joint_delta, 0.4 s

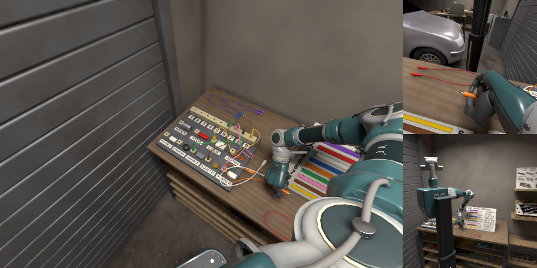R joints 64 75 -118 82 119 -76 -113, 199 -435 904, -46 -21 -87, -41 91 0, 0, tips 17 35 106, 20 57 107, 6 44 68, -10 40 60, -21 40 54. Torso joints 879. Base. Head -25 52. Camera 121 -38 1594, 56 -26 -79, -42 -91 0

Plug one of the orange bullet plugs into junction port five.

R568666587597571482596499t502513493i501487492m500500495r500502496l500501497 B500500500 E500500
